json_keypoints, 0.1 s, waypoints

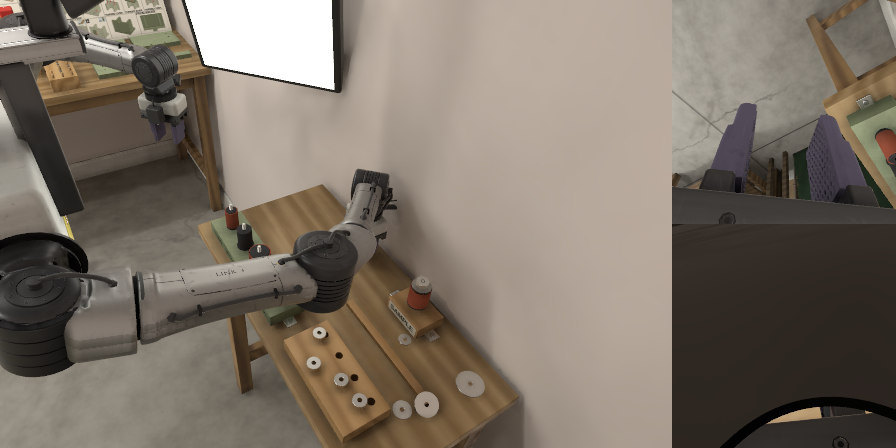R 651 -68 35, 0 0 -100, 0 -100 0, 36. L 351 350 189, 0 0 -100, 70 -72 0, 39. Base. Camera 131 -699 842, 42 61 -67, 85 -53 6
{"right": {"points": [650.8, -67.7, 155.5, 651.4, -39.4, 35.5, 651.2, -95.7, 35.5]}, "left": {"points": [350.4, 349.5, 309.4, 371.1, 328.5, 189.4, 329.9, 370.7, 189.4]}, "base": [0.0, 0.0, 0.000]}

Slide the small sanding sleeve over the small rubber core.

{"right": {"points": [629.5, -55.5, 222.1, 630.2, -27.9, 102.1, 629.9, -83.2, 102.1]}, "left": {"points": [350.4, 348.3, 310.1, 371.4, 328.2, 190.0, 330.0, 370.3, 190.2]}, "base": [0.4, 0.0, 0.000]}
